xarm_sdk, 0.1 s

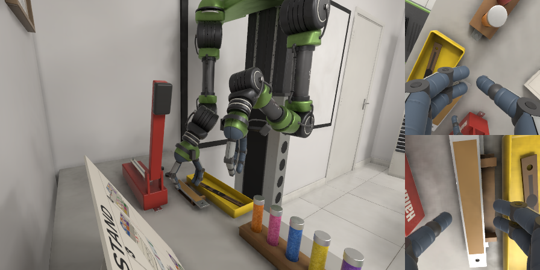R 416 27 848, 0 0 -100, -99 17 0, 50, tips 0 -34 145, 12 33 146, -12 33 146. L 414 225 967, 0 0 -100, 94 34 0, 9, tips 0 13 145, 12 -12 146, -12 -13 146. Base. Camera 818 529 1176, -67 -71 -23, -73 68 2
right.set_servo_cartesian([416.2, 26.6, 848.2, 179.9, -0.2, -99.8])
right.set_gripper_position(337)
right.move_thumb(0.0, -34.0, 144.9)
right.move_index(11.5, 33.2, 146.2)
right.move_middle(-11.5, 33.0, 146.4)
left.set_servo_cartesian([414.3, 225.0, 967.2, 180.0, 0.0, 110.1])
left.set_gripper_position(61)
left.move_thumb(0.0, 13.5, 145.0)
left.move_index(11.5, -12.4, 146.1)
left.move_middle(-11.5, -12.9, 146.4)
base.move(0.0, 0.0, 0.0)

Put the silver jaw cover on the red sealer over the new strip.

right.set_servo_cartesian([416.4, 26.7, 828.2, 179.8, -0.2, -99.8])
right.set_gripper_position(195)
right.move_thumb(0.0, -22.7, 145.0)
right.move_index(11.5, 21.8, 146.2)
right.move_middle(-11.5, 20.8, 146.4)
left.set_servo_cartesian([414.4, 225.2, 967.1, 180.0, 0.0, 110.1])
left.set_gripper_position(62)
left.move_thumb(0.0, 13.7, 145.1)
left.move_index(11.5, -12.7, 146.2)
left.move_middle(-11.5, -13.2, 146.0)
